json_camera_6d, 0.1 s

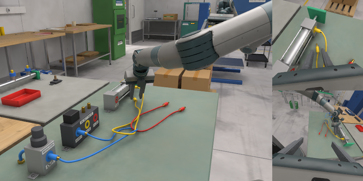R 402 -272 1258, -41 80 -44, -86 -19 47, 128. L 0 27 1197, -11 63 77, 98 -7 20, 34. Camera 1310, 0 -94 -33
{"right": {"position": [0.402, -0.272, 1.258], "rotation": [-0.286, -0.576, -0.766, -0.864, -0.191, 0.466], "gripper": 0.128}, "left": {"position": [0.000, 0.027, 1.197], "rotation": [-0.183, -0.773, 0.608, 0.977, -0.074, 0.200], "gripper": 0.034}}

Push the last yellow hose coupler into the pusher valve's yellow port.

{"right": {"position": [0.402, -0.272, 1.258], "rotation": [-0.287, -0.575, -0.766, -0.863, -0.191, 0.467], "gripper": 0.128}, "left": {"position": [-0.002, 0.041, 1.214], "rotation": [-0.183, -0.773, 0.607, 0.977, -0.072, 0.202], "gripper": 0.034}}
